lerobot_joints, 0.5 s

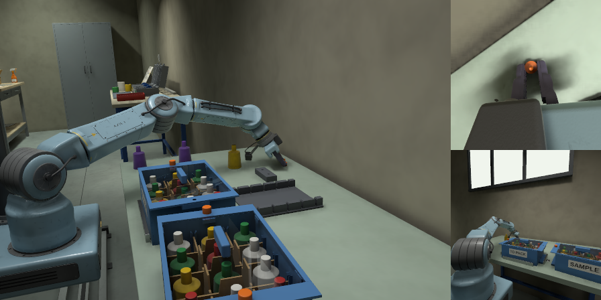R joints -37 75 -49 44 15 52 21, 817 231 16, 54 -21 -81, -35 -94 1, 16. Torso joints 451. Base. Camera 252 -959 401, 28 93 -25, 95 -30 -4
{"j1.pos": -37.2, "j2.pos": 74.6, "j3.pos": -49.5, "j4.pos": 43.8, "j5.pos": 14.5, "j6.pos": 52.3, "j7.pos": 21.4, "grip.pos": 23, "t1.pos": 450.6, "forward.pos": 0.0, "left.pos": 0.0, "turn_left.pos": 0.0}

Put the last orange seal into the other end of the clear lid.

{"j1.pos": -36.9, "j2.pos": 68.7, "j3.pos": -47.3, "j4.pos": 49.4, "j5.pos": 14.9, "j6.pos": 54.2, "j7.pos": 18.0, "grip.pos": 0, "t1.pos": 450.7, "forward.pos": 0.0, "left.pos": -0.1, "turn_left.pos": 0.0}
